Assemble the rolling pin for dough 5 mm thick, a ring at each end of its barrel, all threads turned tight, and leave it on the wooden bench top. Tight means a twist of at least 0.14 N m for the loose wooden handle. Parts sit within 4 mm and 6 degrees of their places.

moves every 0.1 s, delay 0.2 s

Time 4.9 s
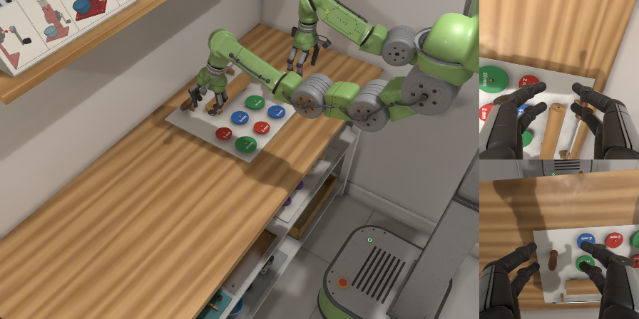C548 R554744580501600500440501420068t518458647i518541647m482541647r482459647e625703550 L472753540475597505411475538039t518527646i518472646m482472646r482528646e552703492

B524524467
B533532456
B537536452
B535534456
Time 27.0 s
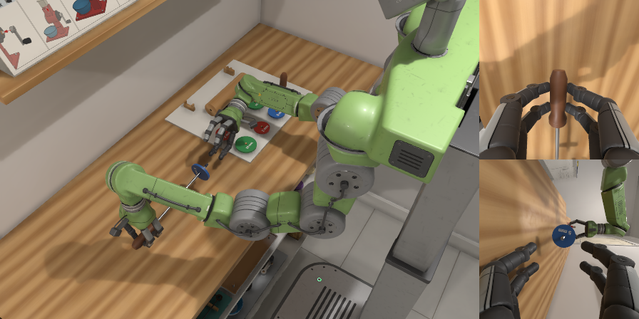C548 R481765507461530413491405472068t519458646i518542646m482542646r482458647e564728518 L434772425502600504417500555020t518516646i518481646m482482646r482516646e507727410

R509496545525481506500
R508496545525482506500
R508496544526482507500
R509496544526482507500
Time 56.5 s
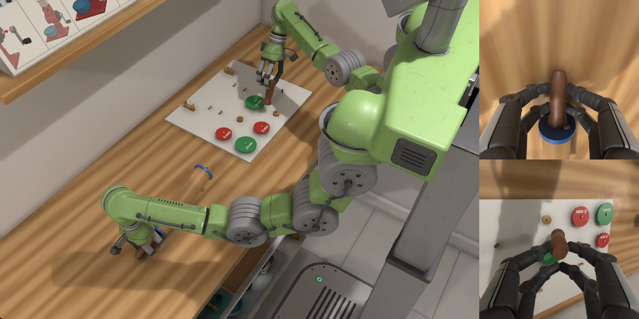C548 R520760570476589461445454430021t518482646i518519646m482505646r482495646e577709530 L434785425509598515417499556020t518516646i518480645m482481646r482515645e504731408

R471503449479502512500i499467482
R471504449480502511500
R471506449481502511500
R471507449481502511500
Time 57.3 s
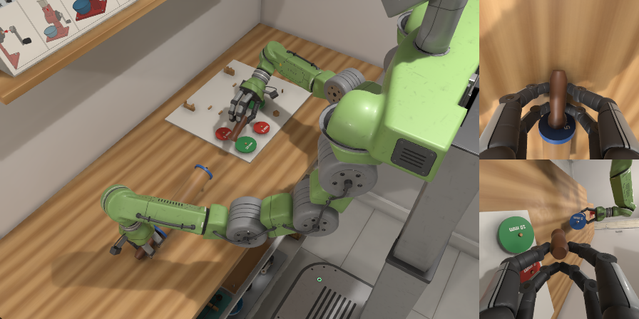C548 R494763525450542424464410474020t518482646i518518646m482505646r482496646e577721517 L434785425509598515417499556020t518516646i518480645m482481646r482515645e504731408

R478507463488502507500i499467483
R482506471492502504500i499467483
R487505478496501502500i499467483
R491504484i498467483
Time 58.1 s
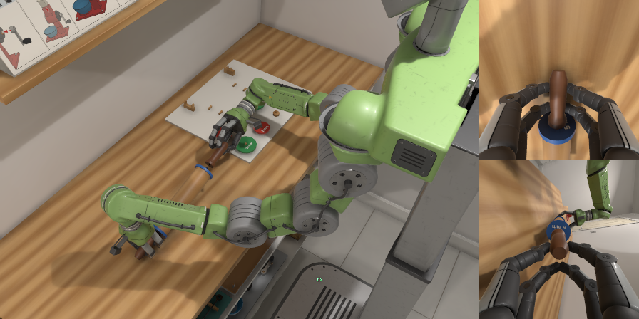C548 R482766503445522419474404492021t518482646i518518646m482505646r482495646e574728510 L434785425509598515417499556020t518516646i518480645m482481646r482515645e504731408

Ri498484494
Ri498484494
Ri498484494
R500500499i498484494
Ri498484494
Ri498484494
Ri497484494
Ri497484494
Ri497484494
R499501499499500501500i497484494
R498501497497499502500i497484494
R497501496497498502500i497484494
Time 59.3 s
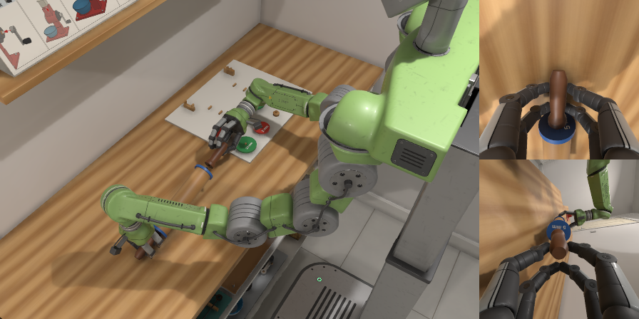C548 R482766503445522419474404492021t518481646i518518646m482506646r482495646e574728510 L434785425509598515417499556020t518516646i518480645m482481646r482515645e504731408

R496501495i497484494
R497501496i497484494
R498501497i497484494
R498501497t501511496i497484494
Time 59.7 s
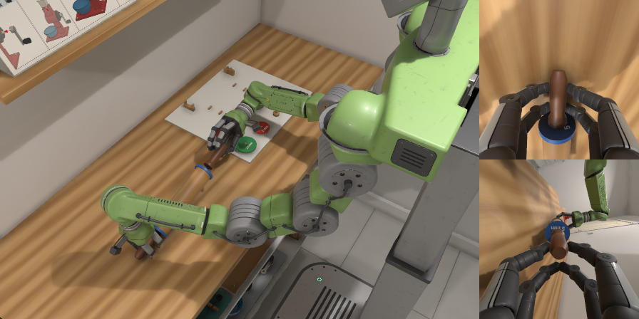C548 R480767502446518418476403495021t518481646i518518646m482506646r482495646e572728510 L434785425509598515417499556020t518516646i518480645m482481646r482515645e504731408

R498501497i497484494
R498500497i497484494
R498500496i497484494
Ri497484494
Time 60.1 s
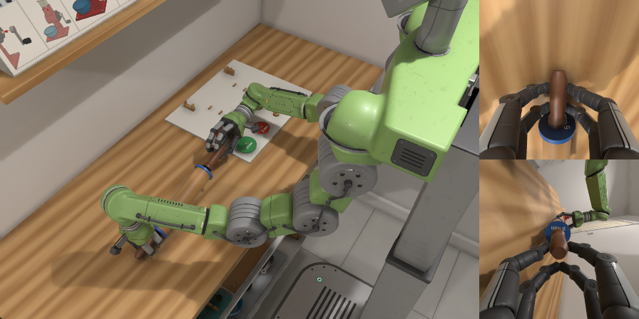C548 R480767501446518418476403495021t519481646i518518646m482506646r482495646e572728510 L434785425509598515417499556020t518516646i518480645m482481646r482515645e504731408

Ri497484494
R499500499i497484494
Ri497484494
Ri497484494
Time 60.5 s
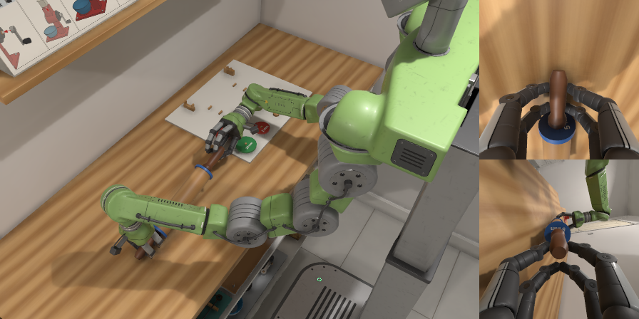C548 R479767500446518418476403495021t519481646i518518646m482506646r482495646e572728510 L434785425509598515417499556020t518516646i518480645m482481646r482515645e504731408

R499500498i497484494
R497501495i497484494
R497503494496502494500i497484494
R499505495489505483500t499512496i497482493m500484492r500516492
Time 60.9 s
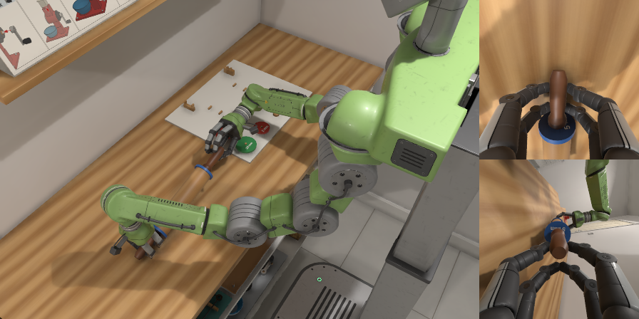C548 R479768499446518418476403495021t519481646i518518646m482506646r482495646e571728510 L434785425509598515417499556020t518516646i518480645m482481646r482515645e504731408

R501506496481507472500t499514495i497479492m500480490r500519490
R502507495474510463500t500516493i497476489m500477487r500522487e504501497
R504507494472512458500t500519493i497473488m500474485r500525485e507505494
R505506494471512456500t500521491i497470485m500472482r500528482e509504493
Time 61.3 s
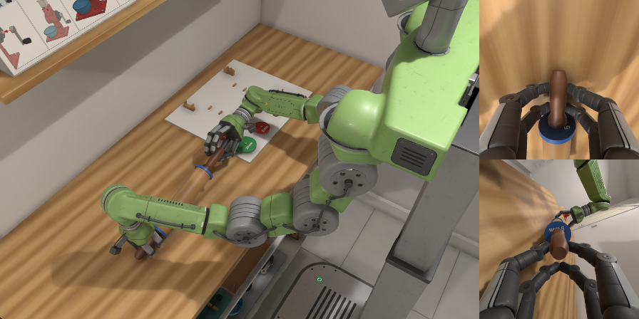C548 R479769498445518418448416517021t518482646i518518646m482506646r482495646e572728509 L434785425509598515417499556020t518516646i518480645m482481646r482515645e504731408

R506504493470512456500t500523490i497468484m500469480r500531480
R506502492470512456500i497468484e509500493
R506501492470512456500i497468483
R506499491470512456500i497467483e509499492
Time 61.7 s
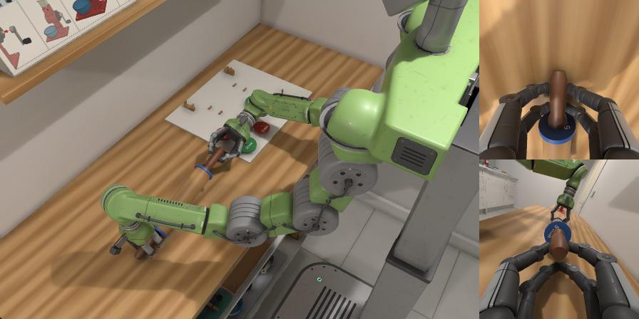C548 R482772497443519420418478554020t518482646i518518646m482505646r482495646e576728506 L434785425509598515417499556020t518516646i518480645m482481646r482515645e504731408

R505496491470512456500i497467483
R504495492470512456500i497467483e507497493
R503494492470511456500i497467483e505495495 Le501504500
R502492492470511456500i497467483e503495496 Le501505500
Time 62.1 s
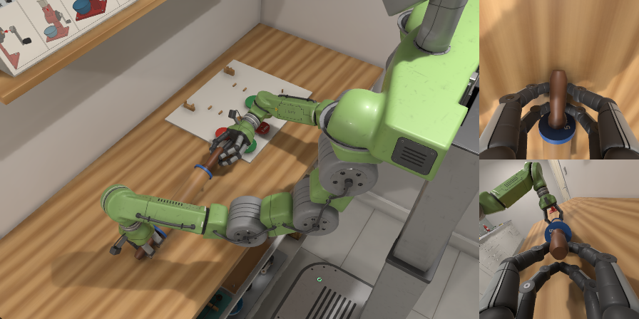C548 R485771495442521422441555559020t518482646i518518646m482505646r482496646e580727503 L434785425509598515417499556020t518516646i518480645m482482646r482515645e504731408

R500492493470511456500i497467483e502495497 Le501505500
R499491494471511456500i497467483e499494499 Le501505500
R497491495471511456500i497467483e497496500
R496492496470511456500i497467483e495498502
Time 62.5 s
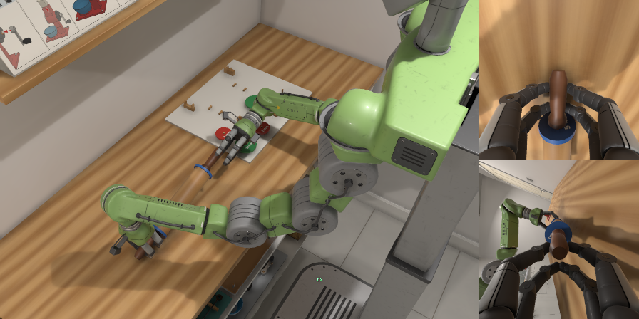C548 R486768493443524421501596528020t518482646i518518646m482505646r482496646e581725502 L434785425509598515417499556020t518516646i518480645m482482646r482515645e504732408

R496493497472510460500i497467483e494498503
R495495498477508466500i497467483
R496497498485505477500t500512495i498482493m500483491r500517491
Rt500501500i500499500m500499500r500501500
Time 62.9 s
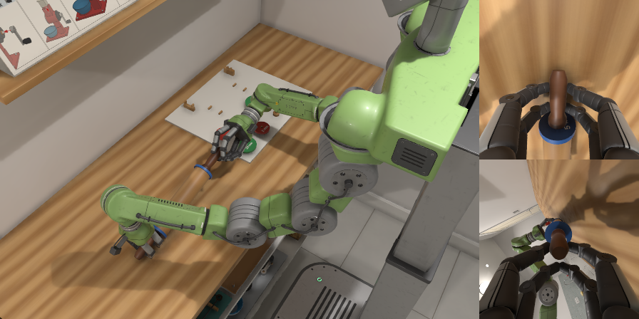C548 R485764493445525420558580485020t518482646i518518646m482505646r482496646e579723503 L434785425509598515417499556020t518516646i518480645m482481646r482515645e504732408

Rt500499500i500501500m500501500r500499500
R499501497501499501500t500499500i500501500m500501500r500499500
R501502499504498508500t500498499i500501499m500501499r500499499
R504503503508496518500t500498500i500502500m500502500r500498500
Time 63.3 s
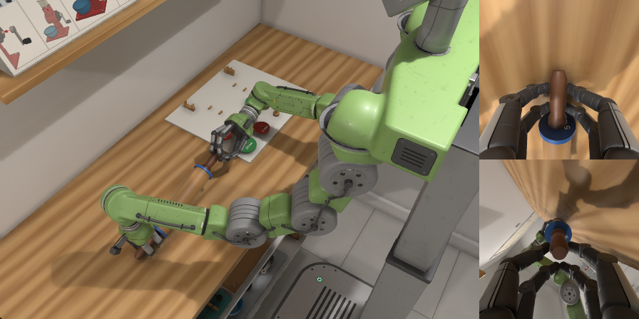C548 R484763492446525419568569476024t518480646i518520646m482507647r482493647e579722503 L434785425509598515417499556020t518516646i518480645m482481646r482515645e504732408

R504505505515493529500t500492500i500508500m500511500r500489500
R502507504524490538500m500515500r500484500
R500508502529488544500t500495500i500505500m500514500
R498507502531488546500t500501500i500500501r500491500
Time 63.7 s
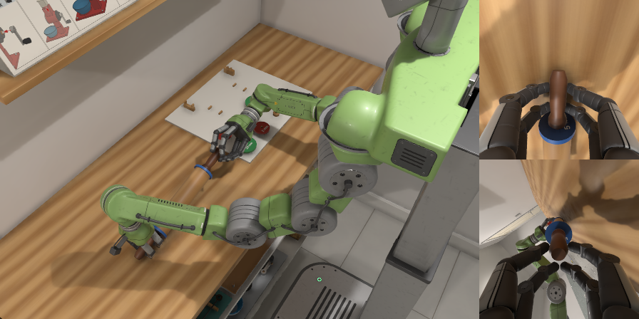C548 R486765494445522419542591496033t518475646i518524646m482512646r482488646e580726503 L434785425509598515417499556020t518516646i518480645m482481646r482515645e504732408

R496504503531488546500t500503500i500497500
R496503504531488545500t500504500
R496501504531488545500i500498500
R496500502531488545500
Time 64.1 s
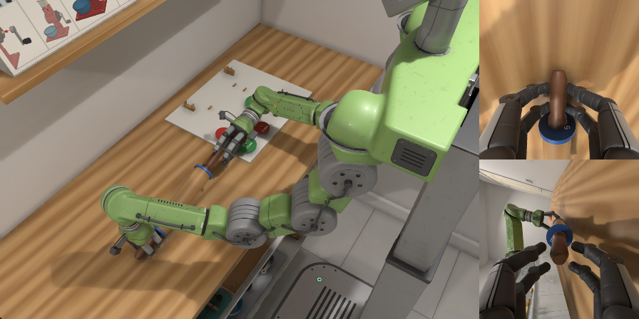C548 R484768495446521419473587541035t518474646i518526646m482524646r482477646e579732504 L434785425509598515417499556020t518516646i518480645m482481646r482515645e504732408

R497498501531488546500
R497496501531488546500
R498497500531488545500t500504500i500495500m500496500r500504500
R499499499531488545500
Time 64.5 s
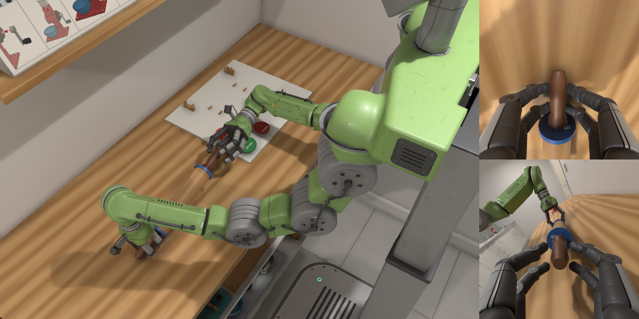C548 R483767496445522419422524559032t518476646i518524646m482524646r482477646e579736504 L434785425509598515417499556020t518516646i518480645m482481646r482515645e504732408

R500500499531488546500m500496500
R500500500531488546500t500505499i500492498m500492498r500507498
R500500500531488545500t500501500i500499500m500499500r500501500
R500500500531488545500t500504499i500494498m500494498r500506498
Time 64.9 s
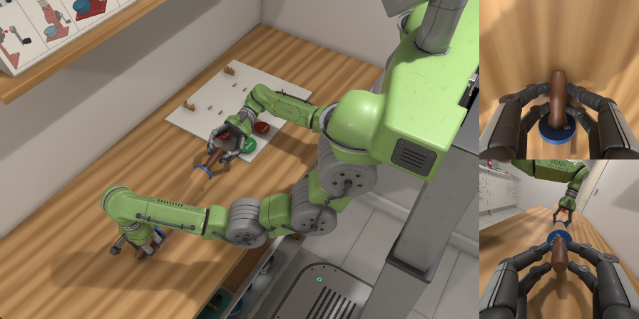C548 R483767496445522419425444536024t518480646i518520646m482520646r482480646e579739504 L434785425509598515417499556020t518516646i518480645m482481646r482515645e504732408

R500500500531488545500t500499501i500502501m500502501r500498501
R500499500531488546500i500502501
R500500499531488545500t500498501
R500500499531488545500
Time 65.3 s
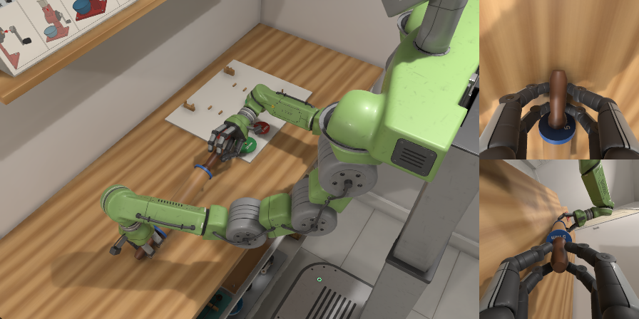C548 R483767496445522419479403488018t518483646i518516646m482517645r482483645e580742504 L434785425509598515417499556020t518516646i518480645m482481646r482515645e504732408

R500500500531488545500t500505500i500495500m500496500r500504500
R501500500531488545500t500505500i500495500
R500500500531488545500t500505500i500495500
R500500500531488546500t500505500i500495500m500496500r500504500
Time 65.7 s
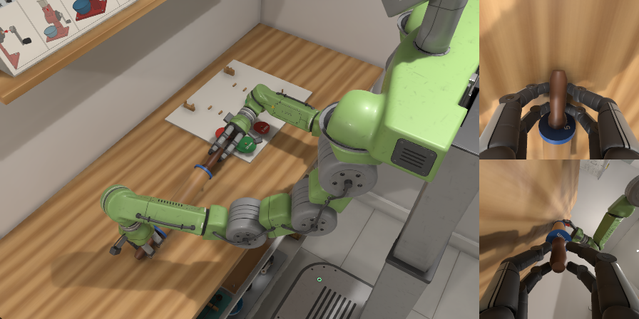C548 R483767496445521419547428449017t518484647i518517647m482517646r482483646e580744503 L434785425509598515417499556020t518516646i518480645m482481646r482515645e504732408

R500500499528489541500t500505500i500495500m500496500r500504500
R500499500524491534500t500505500i500495500m500496500
R500499500516494523500t500505500i500495500m500496500r500504500
R500500500507497510500t500503500i500495500m500496500r500504500
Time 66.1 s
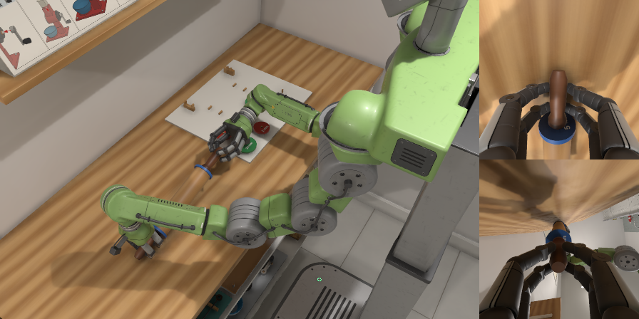C548 R483767496445521419582497443005t518490647i518511647m482512646r482488646e580745503 L434785425509598515417499556020t518516646i518480645m482481646r482515645e504732408

Rt500499500i500495500m500496501
R500500499m500495500r500504500
Rm500495500r500499500
R500500499496502494500t500511496i500486493m500488494r500513494
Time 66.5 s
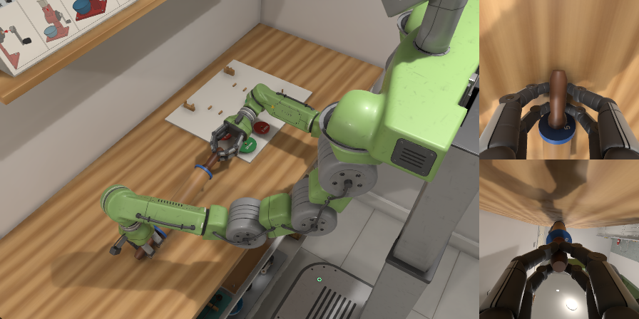C548 R483767496445522419584515448000t519492647i518507647m482509647r482490647e580745503 L434785425509598515417499556020t518516646i518480645m482481646r482515645e504732408

R500500499488505483500t500518492i500477487m500479488r500522488
R500500500480508472500t500519491i500476486m500479487r500524488
R500500500474510462500m500480488
R500500500471511457500t499518491i500475485m500478487r500523488
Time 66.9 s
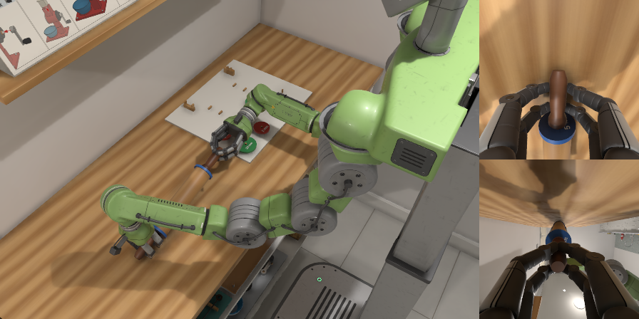C548 R483767496445521419582494443000t519494646i518504646m482504646r482493645e580745503 L434785425509598515417499556020t518516646i518480645m482481646r482515645e504732408

R500500500470511456500t499520489i500472482m500475484r500525485
R500500500470512456500t499522487i500469479m500472481r500528482
R500500500469512455500t500523486i500468478m500471480r500530481
R500500500469512455500
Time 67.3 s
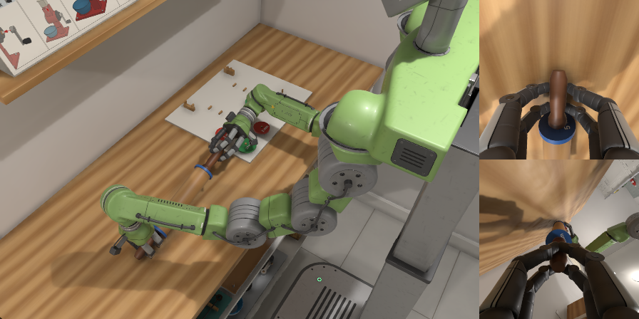C548 R483767496445521419545426450000t519495646i518504646m482504645r482494645e580743503 L434785425509598515417499556020t518516646i518480645m482481646r482515645e504732408

R500500500470512455500
R500500500470512455500m500471481
R500500500469512456500t499522487r500529481
R501500500469512456500
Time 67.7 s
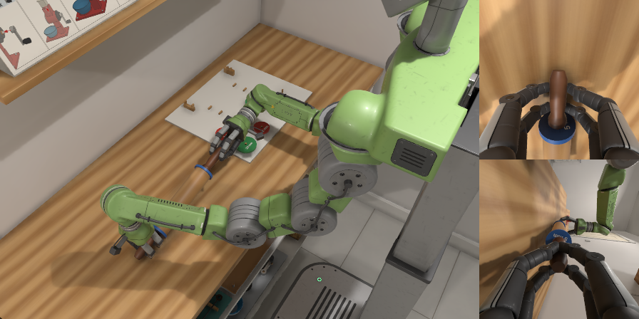C548 R482767496445522419477403489000t519495646i518504646m482504645r482494645e580741504 L434785425509598515417499556020t518516646i518480645m482481646r482515645e504732408

R501500500470512455500
R500500500470511455500
R500500500469512455500
R500500500469512455500
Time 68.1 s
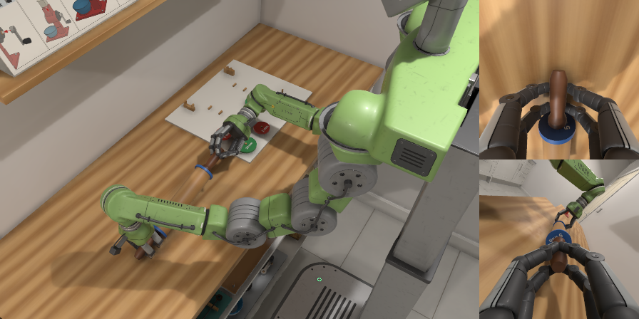C548 R483767496445522419425444536000t519495646i518504646m482504645r482494645e579739504 L434785425509598515417499556020t518516646i518480645m482481646r482515645e504732408

R500500500470512456500
R500500500470512456500
R500500500470512455500
R500499500469512455500
